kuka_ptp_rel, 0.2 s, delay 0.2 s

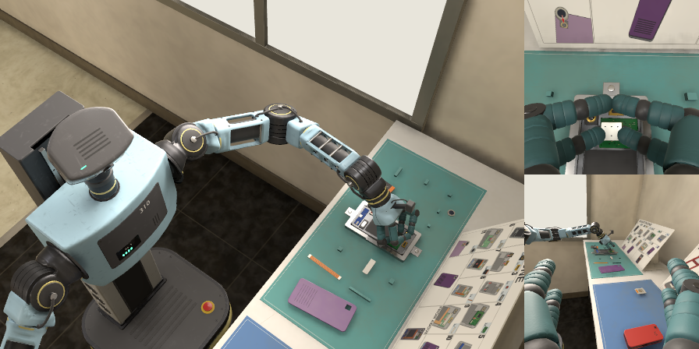R joints 24 57 31 98 -43 93 -132, 391 -335 289, 27 96 -7, 96 -26 10, 112, tips 19 -66 131, 19 66 131, -19 66 131, -19 -66 131. L joints 52 64 -39 91 -119 65 -71, 634 410 36, 68 0 -73, 0 -100 0, 0, tips 19 7 108, 19 -7 108, -19 -14 109, -19 14 110. Torso joints 521. Base. Camera 763 -325 1290, -36 45 -82, 80 59 -3

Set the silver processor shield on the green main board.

L: PTP_REL {A1 0.41, A2 -0.59, A3 -0.19, A4 -1.07, A5 0.47, A6 0.61, A7 -0.87}
L: GRIP(0.2)
L: SET_thumb({thumb_x 0.0, thumb_y 3.1, thumb_z 2.8})
L: SET_index({index_x 0.0, index_y -3.7, index_z 3.5})
L: SET_middle({middle_x 0.0, middle_y -4.9, middle_z 3.0})
L: SET_ring({ring_x 0.0, ring_y 5.0, ring_z 3.0})
